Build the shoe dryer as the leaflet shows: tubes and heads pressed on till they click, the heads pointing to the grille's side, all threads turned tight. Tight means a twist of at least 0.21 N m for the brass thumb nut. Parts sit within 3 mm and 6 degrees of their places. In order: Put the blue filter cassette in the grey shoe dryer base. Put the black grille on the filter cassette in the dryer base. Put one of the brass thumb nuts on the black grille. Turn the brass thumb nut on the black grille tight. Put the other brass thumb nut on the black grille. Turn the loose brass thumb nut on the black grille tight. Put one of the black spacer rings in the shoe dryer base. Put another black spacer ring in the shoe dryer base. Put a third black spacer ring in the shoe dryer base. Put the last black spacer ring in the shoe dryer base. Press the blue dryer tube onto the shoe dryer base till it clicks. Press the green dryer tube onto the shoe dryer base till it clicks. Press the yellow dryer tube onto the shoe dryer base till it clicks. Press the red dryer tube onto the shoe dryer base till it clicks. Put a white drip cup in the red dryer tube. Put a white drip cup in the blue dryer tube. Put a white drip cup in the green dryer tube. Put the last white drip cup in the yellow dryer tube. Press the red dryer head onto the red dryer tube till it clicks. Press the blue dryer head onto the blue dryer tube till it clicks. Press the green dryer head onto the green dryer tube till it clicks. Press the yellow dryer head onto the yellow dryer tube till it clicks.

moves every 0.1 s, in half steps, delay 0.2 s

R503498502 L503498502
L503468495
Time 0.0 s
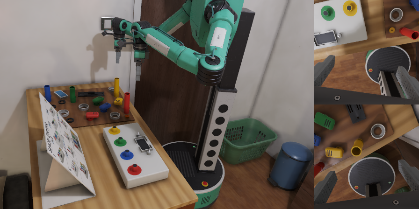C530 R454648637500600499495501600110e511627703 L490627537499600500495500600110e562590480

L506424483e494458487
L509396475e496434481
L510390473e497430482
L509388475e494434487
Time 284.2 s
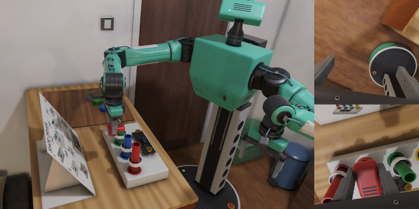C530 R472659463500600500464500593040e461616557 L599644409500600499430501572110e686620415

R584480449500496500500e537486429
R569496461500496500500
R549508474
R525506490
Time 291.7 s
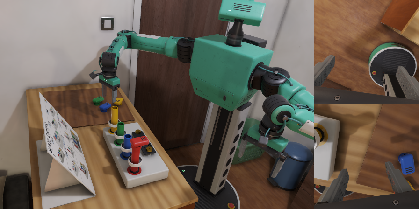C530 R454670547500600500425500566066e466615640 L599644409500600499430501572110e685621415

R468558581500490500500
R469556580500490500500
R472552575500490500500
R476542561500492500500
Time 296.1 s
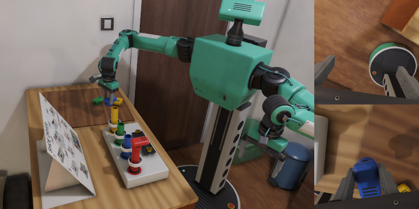C530 R452676551500600500426500567040e468615644 L599644409500600499430501572110e685620415

R533432424500512500500e465492424
R533434424499512502500e468490416
R533438424499512502500e472494414
R533456421500512500500e475496409
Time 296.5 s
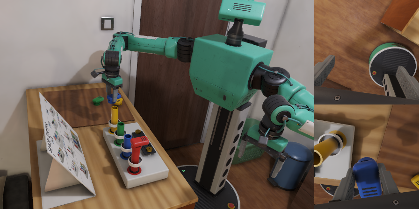C530 R460661534500600500432500573040e461615629 L599644409500600499430501572110e685620415

R535478418500512500500
R538492413500512500500
R540498407497514501500
R541506405497514501500
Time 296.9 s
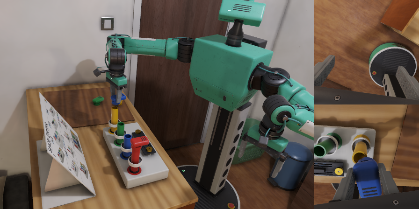C530 R467654516500600501439500579040e455614609 L599644409500600499430501572110e685621415

R541514405499514502500
R541518405499514502500
R541520405497514501500e515510396
R540520410498514499500e519508406
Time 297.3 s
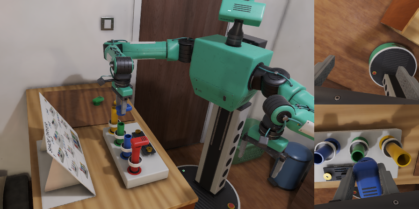C530 R476656494500600501448499586040e454616586 L599644409500600499430501572110e685621415

R538518417498512499500e523508411
R530520434499510502500e522510427
R520518453499508502500e517510450
R509510478e510504473
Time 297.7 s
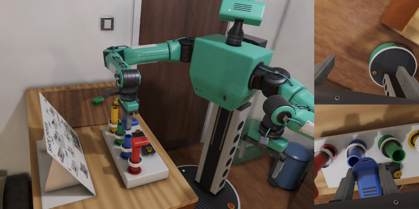C530 R484660475500600501457500590040e458618565 L599644409500600499430501572110e685620415

R502502497e504500490
Re501502498
hold
R501500503
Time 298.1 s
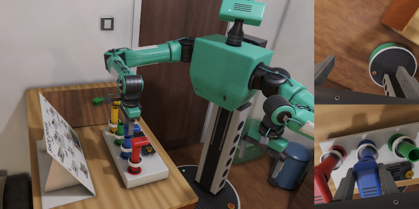C530 R486663470500600500459500591040e460619558 L599644409500600499430501572110e685620415

R500504500508500503500
R500508500513500506500
R500510500510502506500
R501510503508500505500
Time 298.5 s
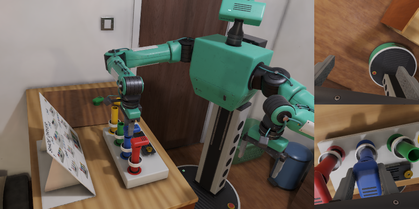C530 R486663470499600504459496591040e461619557 L599644409500600499430501572110e686620415

R501510503
R500508504
R499506506
R499502506
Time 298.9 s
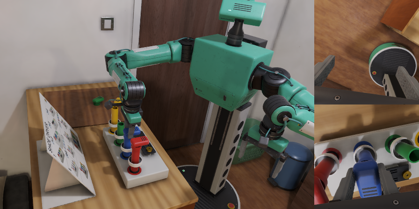C530 R486666469496599509460490591040e462619553 L599644409500600499430500572110e685620415

R497502508
R497502508498502499500
R499504506493502496500
R500504504487500494500
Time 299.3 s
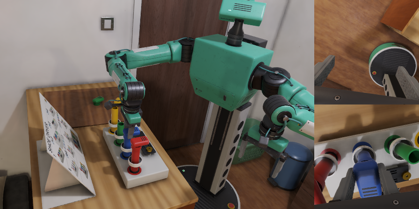C530 R486667470496600509460490591040e462620554 L599644409500600499430500572110e685620415

R500504504487500494500
R501504503492500495500
hold
hold
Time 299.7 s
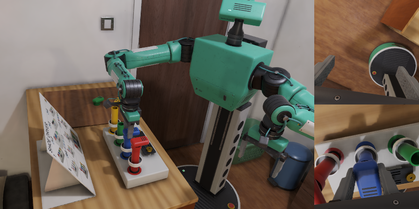C530 R485667470499600501460499592040e461622559 L599644409500600499430501572110e685620415

R501508503
R501514503
R501520503
R501524503
R501528503
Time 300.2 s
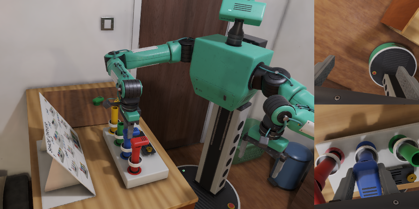C530 R485668470500600500460500592040e461622559 L599644409500600499430500572110e685620415

R501532503
R501536503
R501532503
hold
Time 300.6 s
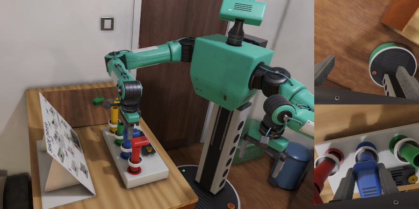C530 R485670470500600500460500592040e461624559 L599644409500600499430500572110e685620415

hold
R501516503
R501502503
R501496503
